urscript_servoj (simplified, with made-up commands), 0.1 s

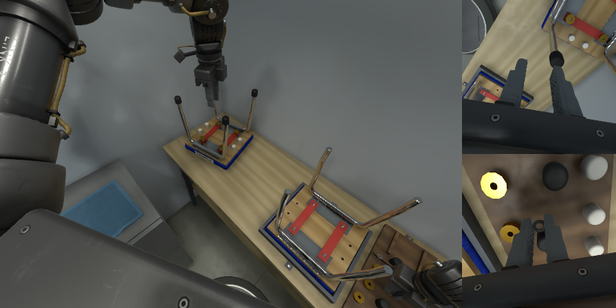R joints 76 66 -122 117 -50 -24 -19, 323 -427 61, 0 0 -100, -47 -88 0, 14. L joints 122 21 -126 81 -71 34 -125, 601 249 410, 0 -1 -100, 100 -2 0, 29. Torso joints 821. Base. Camera 123 24 753, 61 21 -76, 32 -95 0
right: servoj([1.3253, 1.1563, -2.1287, 2.0408, -0.8785, -0.4157, -0.3245])
right: rq_move(222)
left: servoj([2.1379, 0.3637, -2.2044, 1.4065, -1.2476, 0.5875, -2.1872])
left: rq_move(187)
set_torso([0.821])
set_base([0.000, 0.000, 0.0000])

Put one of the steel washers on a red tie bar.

right: servoj([1.3718, 1.0773, -2.0992, 2.1436, -0.9965, -0.4389, -0.1267])
right: rq_move(226)
left: servoj([2.1361, 0.3626, -2.2063, 1.4016, -1.2469, 0.5890, -2.1906])
set_base([0.000, 0.000, 0.0001])
